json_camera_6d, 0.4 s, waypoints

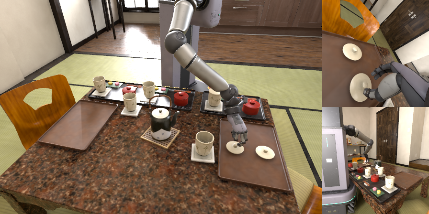R 319 136 844, 3 81 58, 26 56 -79, 34, tips 12 16 105, 20 63 105, 5 63 105, -9 34 56. Base. Camera 996, -3 -81 -58
{"arm": {"position": [0.319, 0.136, 0.844], "rotation": [0.964, -0.180, 0.196, 0.264, 0.555, -0.789], "gripper": 0.034, "thumb": [0.012, 0.016, 0.105], "index": [0.020, 0.063, 0.105], "middle": [0.005, 0.063, 0.105], "ring": [-0.009, 0.034, 0.056]}, "base": [0.000, 0.000, 0.000]}

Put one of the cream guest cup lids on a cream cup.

{"arm": {"position": [0.318, 0.160, 0.862], "rotation": [0.964, -0.180, 0.196, 0.263, 0.555, -0.789], "gripper": 0.034, "thumb": [0.013, 0.016, 0.105], "index": [0.020, 0.063, 0.105], "middle": [0.005, 0.063, 0.105], "ring": [-0.009, 0.034, 0.056]}, "base": [0.000, 0.000, 0.000]}
